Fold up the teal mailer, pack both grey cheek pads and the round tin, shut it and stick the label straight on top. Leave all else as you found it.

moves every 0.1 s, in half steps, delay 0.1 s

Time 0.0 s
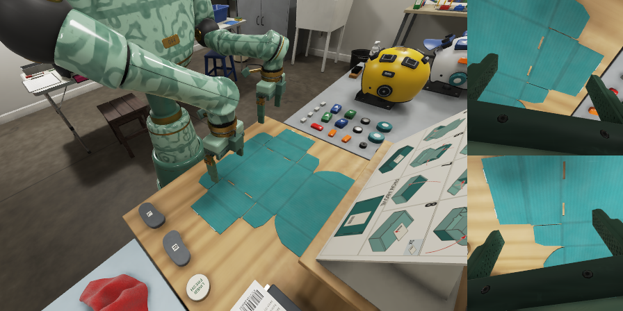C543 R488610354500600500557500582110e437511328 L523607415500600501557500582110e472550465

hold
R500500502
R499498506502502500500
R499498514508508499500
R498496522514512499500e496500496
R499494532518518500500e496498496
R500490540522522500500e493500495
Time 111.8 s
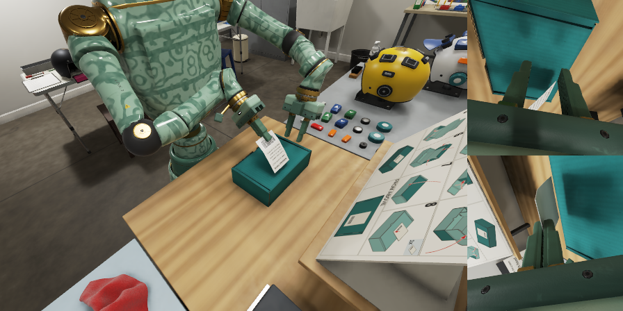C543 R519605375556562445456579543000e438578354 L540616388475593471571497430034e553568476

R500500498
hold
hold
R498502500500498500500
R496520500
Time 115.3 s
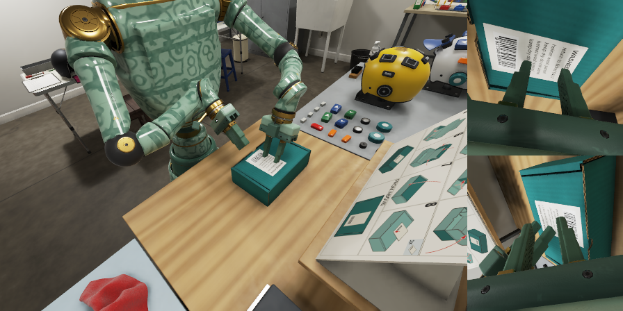C543 R499612376557562445455579543028e423584351 L520625375476593471572497431034e544575462

R459480429500500500507e439448449 L495524507
R459482429e436446456 L498518502
R461482429500502500508e434444462 L500504500
R461480429e431442468 L496486504
R464482433e432446476 L493476509
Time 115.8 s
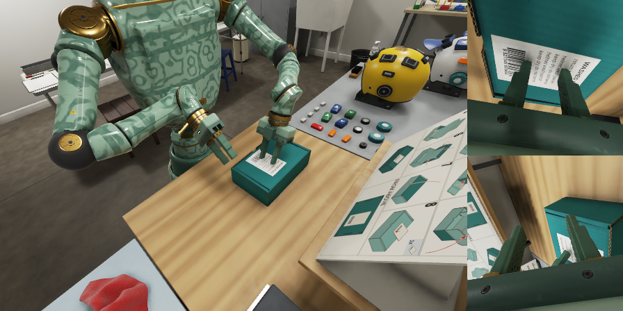C543 R489607357556562445456578543050e406570337 L518628377476593471572497431034e543577464

R476488460e457466486 L483482516
L476496522
R500498500498500500500 L482514520
L493524511
L496518502
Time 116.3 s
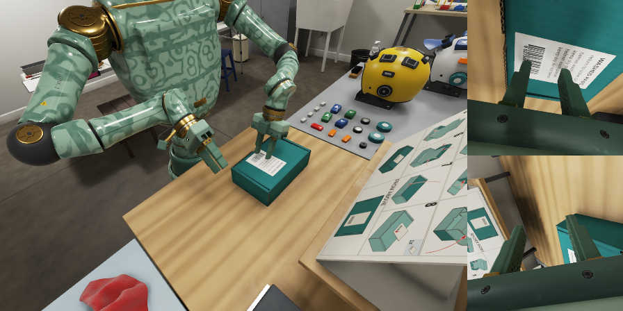C543 R484605347556562445456579543050e396562333 L514626381476593471572497431034e544577467

hold
hold
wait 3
R500500498
hold
R498500500
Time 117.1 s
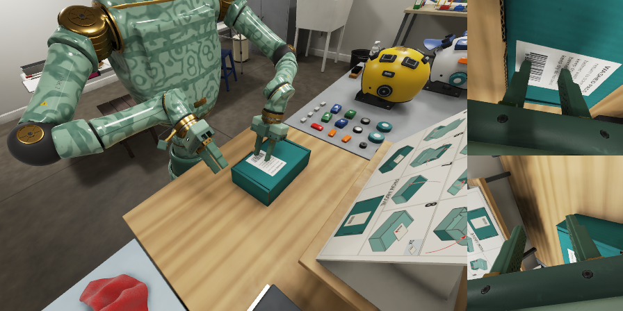C543 R484605347556562445456579543050e396562333 L514629381476593471572497431034e543578467

hold
hold
L505464508500500500505
L514432519500500500507
L530432537
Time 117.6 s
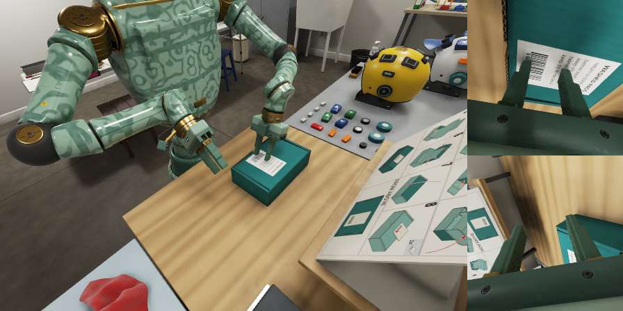C543 R483605347556562445456579543050e396562333 L514626381476593471572497431040e545577467

L543450556500500500503
L552462567
L555468571500500500503
L555472571
L555472571502500500503
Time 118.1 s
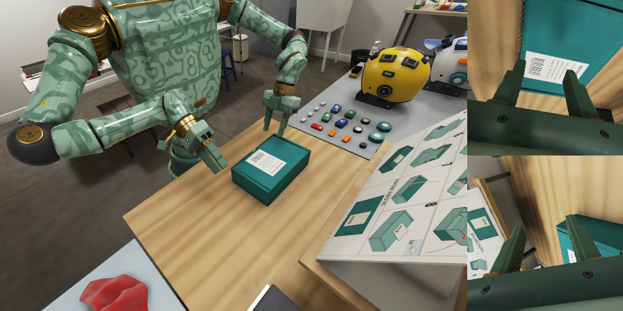C543 R484605347556562445456579543050e396562333 L526613396476593471572497431047e554568482

L555472571
L550472566
L530482541500502502500
L509494515
L500500502
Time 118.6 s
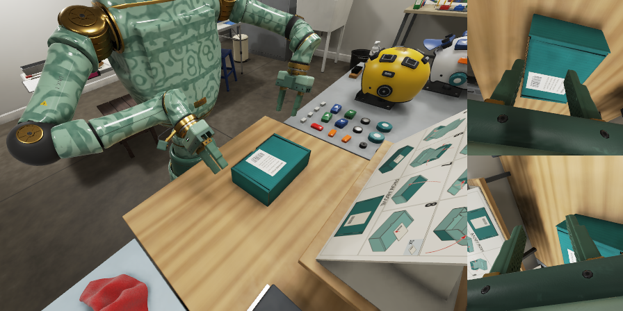C543 R484605347556562445456579543050e396562333 L538606413476593471572497431050e558561501

hold
hold
hold
hold
hold
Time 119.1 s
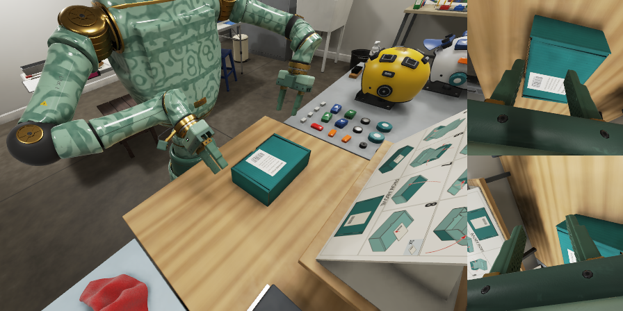C543 R484605347556562445456579543050e396562333 L538606413476593471572497431050e558561501

hold
hold
hold
hold
hold
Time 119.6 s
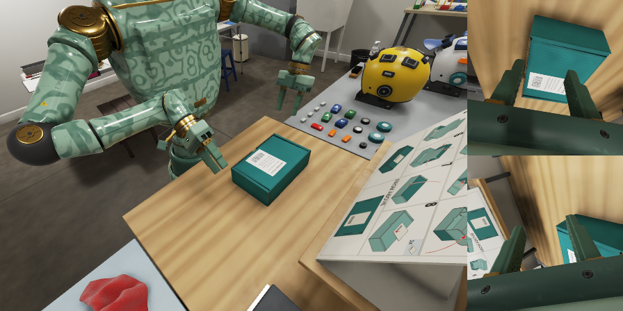C543 R484605347556562445456579543050e396562333 L538606413476593471572497431050e558561501

done
